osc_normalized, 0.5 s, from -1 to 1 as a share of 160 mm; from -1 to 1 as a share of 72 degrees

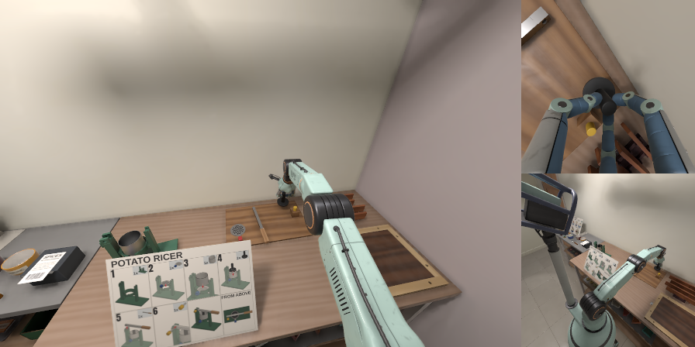R 795 -63 119, 40 -3 -92, 39 -90 19, 18, tips 0 -19 146, 14 8 145, -14 9 146. Base. Camera 58 195 731, 84 -14 -53, -17 -99 0

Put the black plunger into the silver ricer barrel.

[-0.110, 0.007, 0.309, 0.000, 0.000, 0.000, 0.96, 0.000, 0.028, -0.010, -0.028, -0.017, -0.016, 0.021, -0.018, -0.023, 0.000, 0.000, 0.000]
